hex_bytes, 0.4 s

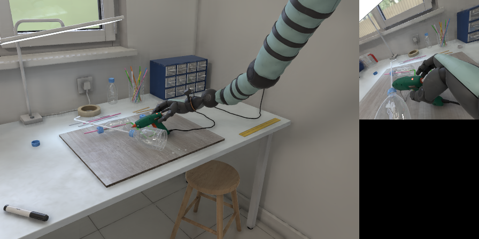R -72 478 1099, -74 58 -34, -44 -4 90, 45, tips 15 17 124, 23 76 125, 5 77 125, -13 77 122, -35 78 109. Base. Camera 578, 2 40 91, 100 -4 0

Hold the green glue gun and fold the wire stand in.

800800800800800800AC18008508017FA7B18008007A58008067A88018157A6800800800800
